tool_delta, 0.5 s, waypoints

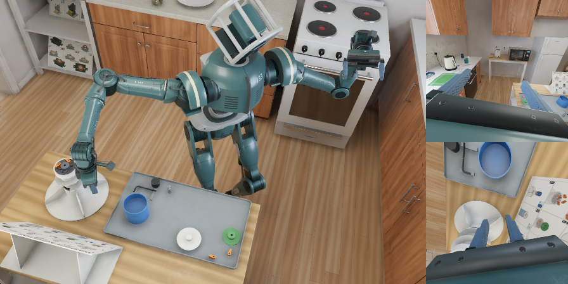R -402 1175 778, -1 100 1, 23 1 -97, 36. L 577 816 1040, -22 7 -97, -96 17 23, 110. Base. Camera 1394, 3 76 65, 100 -4 0

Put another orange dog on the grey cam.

R639610552500500450500 L500500500 B500500500
